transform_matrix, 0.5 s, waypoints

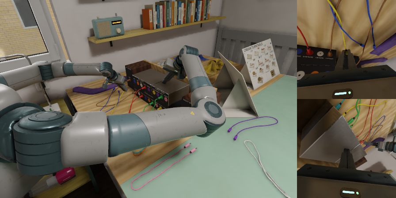R 759 -279 178, 35 57 -75, -29 82 49, 0. L 806 39 52, 58 -4 -82, 6 100 0, 10. Base. Camera -64 -543 595, 77 35 -53, 38 -92 -7
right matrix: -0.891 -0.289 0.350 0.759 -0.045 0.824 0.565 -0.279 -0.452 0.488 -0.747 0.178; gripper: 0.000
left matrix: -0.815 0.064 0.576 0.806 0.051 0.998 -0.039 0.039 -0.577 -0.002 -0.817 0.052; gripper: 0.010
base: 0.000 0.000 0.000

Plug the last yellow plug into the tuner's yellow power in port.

right matrix: -0.903 -0.277 0.328 0.759 -0.054 0.831 0.554 -0.277 -0.426 0.482 -0.765 0.156; gripper: 0.007
left matrix: -0.812 0.147 0.565 0.742 0.119 0.989 -0.086 0.021 -0.571 -0.002 -0.821 0.157; gripper: 0.000
